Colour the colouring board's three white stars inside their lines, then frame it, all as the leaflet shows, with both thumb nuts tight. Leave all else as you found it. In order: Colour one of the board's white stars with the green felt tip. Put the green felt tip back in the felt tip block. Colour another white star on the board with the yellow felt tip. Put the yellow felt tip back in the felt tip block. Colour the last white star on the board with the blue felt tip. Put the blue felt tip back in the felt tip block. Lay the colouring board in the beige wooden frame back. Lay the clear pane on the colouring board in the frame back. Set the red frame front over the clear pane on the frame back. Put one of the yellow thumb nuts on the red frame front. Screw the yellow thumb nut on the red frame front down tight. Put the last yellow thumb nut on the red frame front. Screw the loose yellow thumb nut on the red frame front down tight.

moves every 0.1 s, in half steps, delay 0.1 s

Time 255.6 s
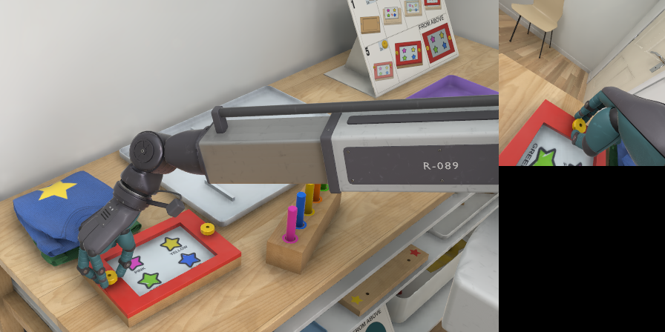C534 R447698453501600500413501451020t515531622i524564623m506567623r492529570l484530561e490641465

R499498506502600501500r500499496l500500498
R499498506504596502500
R500498504504594502500t501511497r500500496l500501499
R503498504503596499500
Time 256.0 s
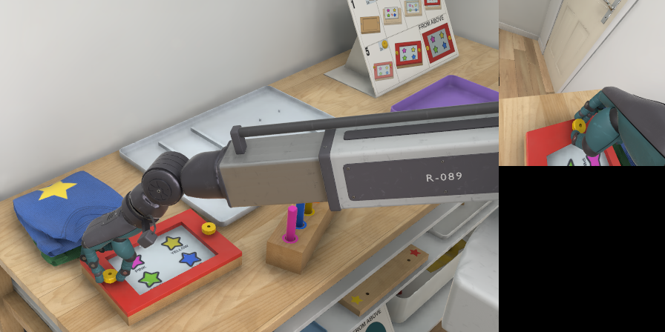C534 R447698454501600499402501522020t515530622i524563623m507566623r492528567l483530558e498640450

R504498505503600499500
R504498502504602500500
R504498502504604500500
R503498499503606499500r499501498l500500499
